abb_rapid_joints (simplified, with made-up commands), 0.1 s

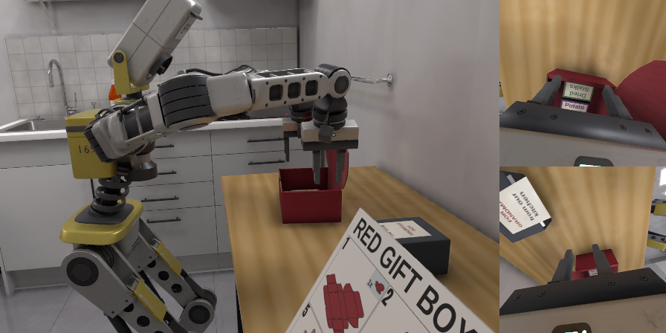R joints 115 44 -110 78 -64 86 -59, 517 -242 168, 1 19 -98, -100 0 -1, 36. L joints 107 22 -104 82 -79 94 -33, 496 125 124, 1 18 -98, 100 -1 1, 78. Torso joints 333. Base. Camera 383 -1099 428, -4 96 -26, 100 3 -4
T_ROB_R: MoveAbsJ [115.1,44.0,-109.8,78.3,-63.5,85.7,-58.8], v10, fine, tool0;
T_ROB_R: g_MoveTo 35.8;
T_ROB_L: MoveAbsJ [107.4,22.4,-103.9,82.4,-79.5,93.8,-33.3], v10, fine, tool0;
T_ROB_L: g_MoveTo 77.6;
Set_torso [332.8];
Set_base [0.0,0.0,0.0];

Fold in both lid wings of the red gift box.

T_ROB_R: MoveAbsJ [112.9,42.2,-107.9,73.8,-61.0,84.7,-60.9], v200, fine, tool0;
T_ROB_L: MoveAbsJ [106.4,35.2,-101.3,87.0,-78.2,89.7,-40.2], v600, fine, tool0;
T_ROB_L: g_MoveTo 67.3;
Set_base [0.0,-0.1,0.0];
